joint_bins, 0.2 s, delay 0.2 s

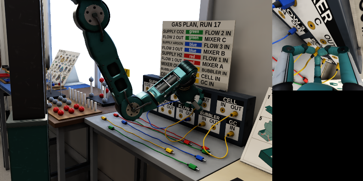R joints -2 18 109 39 -105 51, 581 106 134, 73 17 -66, 52 -76 38, 11, tips 0 -17 137, 8 5 134, -14 8 137. Torso joints 725. Base. Camera -50 -882 456, 31 93 -22, 95 -31 3

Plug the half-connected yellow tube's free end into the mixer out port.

129 132 121 130 127 123 0 128 128 128 128 128 128 128 128 128 128 128 128 128
